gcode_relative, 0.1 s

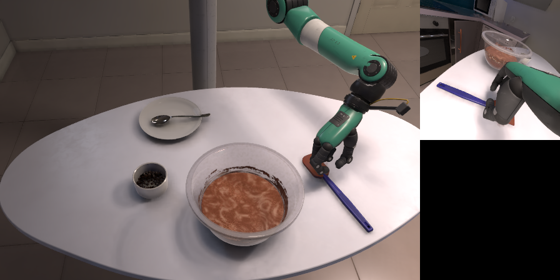R 797 -213 53, 23 -8 -97, -18 -98 4, 12, tips 24 35 134, 26 81 136, 9 54 93. Camera 1110 -813 787, -57 39 -72, 57 82 0

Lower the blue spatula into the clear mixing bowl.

G91 G1 X0.1 Y0.6 Z-1.0 A0.0 B0.0 C0.0 S11.6
